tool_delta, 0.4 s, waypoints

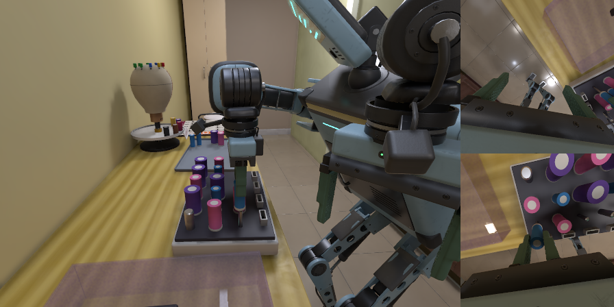R 16 257 440, 0 100 0, -5 0 100, 24. L 165 194 217, 0 100 0, -69 0 73, 110. Base. Camera 414, -1 38 93, 100 2 0

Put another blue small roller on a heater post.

R499500510500500500496 L500500500 B500500500
